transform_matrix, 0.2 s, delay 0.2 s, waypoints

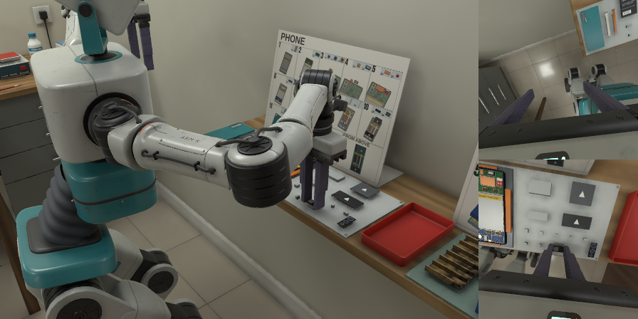R 411 -337 23, 0 0 -100, 17 -99 0, 27. L 235 281 218, 0 0 -100, 0 -100 0, 128. Base. Camera -87 -1009 569, 38 79 -47, 89 -45 -4
right matrix: 0.986 0.167 -0.002 0.411 0.167 -0.986 -0.002 -0.337 -0.002 0.001 -1.000 0.023; gripper: 0.027
left matrix: 1.000 0.000 0.000 0.235 0.000 -1.000 0.000 0.281 0.000 0.000 -1.000 0.218; gripper: 0.128
base: 0.000 0.000 0.000

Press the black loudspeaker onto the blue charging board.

right matrix: 0.986 0.167 0.001 0.405 0.167 -0.986 0.005 -0.300 0.001 -0.005 -1.000 0.042; gripper: 0.025
left matrix: 1.000 -0.001 0.001 0.234 -0.001 -1.000 0.000 0.281 0.001 0.000 -1.000 0.218
base: 0.000 0.000 0.001
